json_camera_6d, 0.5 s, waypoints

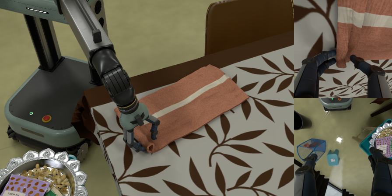R -708 -78 1050, 4 69 73, 92 26 -29, 126, tips 0 -75 146, 12 74 147, -12 74 147. L -1 131 1102, 32 71 62, 80 -56 23, 34, tips 0 26 145, 12 -25 146, -12 -25 146. Camera 1673, -4 -69 -72
{"right": {"position": [-0.708, -0.078, 1.050], "rotation": [0.392, -0.677, 0.622, 0.919, 0.262, -0.295], "gripper": 0.126, "thumb": [0.000, -0.075, 0.146], "index": [0.012, 0.074, 0.147], "middle": [-0.012, 0.074, 0.147]}, "left": {"position": [-0.001, 0.131, 1.102], "rotation": [-0.511, -0.422, 0.749, 0.797, -0.559, 0.229], "gripper": 0.034, "thumb": [0.000, 0.026, 0.145], "index": [0.012, -0.025, 0.146], "middle": [-0.012, -0.025, 0.146]}}

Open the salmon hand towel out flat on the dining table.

{"right": {"position": [-0.708, -0.078, 1.050], "rotation": [0.392, -0.677, 0.622, 0.919, 0.261, -0.295], "gripper": 0.126, "thumb": [0.000, -0.075, 0.146], "index": [0.012, 0.074, 0.147], "middle": [-0.012, 0.074, 0.147]}, "left": {"position": [-0.003, 0.105, 1.083], "rotation": [-0.511, -0.421, 0.749, 0.797, -0.559, 0.230], "gripper": 0.033, "thumb": [0.000, 0.026, 0.145], "index": [0.012, -0.025, 0.146], "middle": [-0.012, -0.024, 0.146]}}
